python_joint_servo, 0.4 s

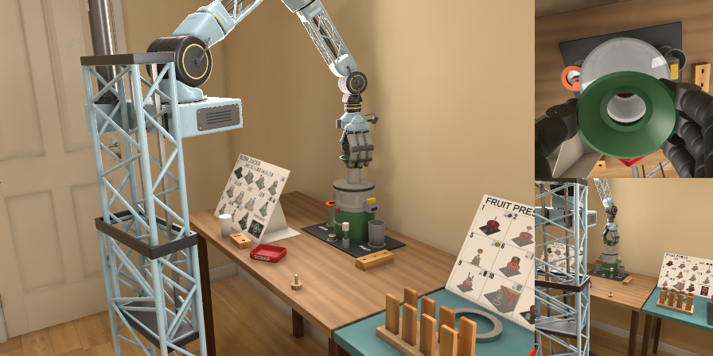R joints -9 53 -19 101 28 31 87, 724 -68 302, -1 -2 -100, -42 -91 2, 83, tips 0 -55 176, 30 40 178, 0 52 180, -30 40 178. Torso joints 845. Camera -668 -1169 707, 64 73 -25, 74 -67 -5
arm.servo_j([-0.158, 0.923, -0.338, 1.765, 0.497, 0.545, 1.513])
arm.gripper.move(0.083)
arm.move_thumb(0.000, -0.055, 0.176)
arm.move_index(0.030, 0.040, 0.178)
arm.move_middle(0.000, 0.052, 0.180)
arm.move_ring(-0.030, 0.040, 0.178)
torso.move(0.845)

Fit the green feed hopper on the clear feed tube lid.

arm.servo_j([-0.142, 0.926, -0.326, 1.761, 0.502, 0.548, 1.502])
arm.gripper.move(0.068)
arm.move_thumb(0.000, -0.037, 0.175)
arm.move_index(0.030, 0.028, 0.176)
arm.move_middle(0.000, 0.043, 0.180)
arm.move_ring(-0.030, 0.028, 0.177)
